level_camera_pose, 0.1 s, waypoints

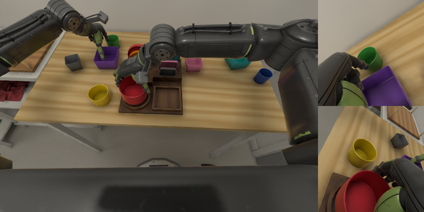R -97 415 310, -2 100 -3, -95 -1 30, 96, tips 15 -12 123, 21 102 124, 4 102 125, -12 98 122, -28 95 107. L -242 415 531, 9 100 1, 1 1 -100, 72, tips 15 12 123, 15 -106 124, 6 -43 74, -10 -40 66, -21 -39 60. Base. Head -1 61. Camera 506, 0 87 49, 100 0 0
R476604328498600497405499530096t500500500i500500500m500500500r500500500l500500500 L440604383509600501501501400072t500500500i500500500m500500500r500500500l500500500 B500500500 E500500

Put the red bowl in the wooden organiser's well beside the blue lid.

R476606327498600497405499530085t500519504i500489503m500493501r501499500l500501499 L440604383509600501500501400071i500501500r500499500 E501500
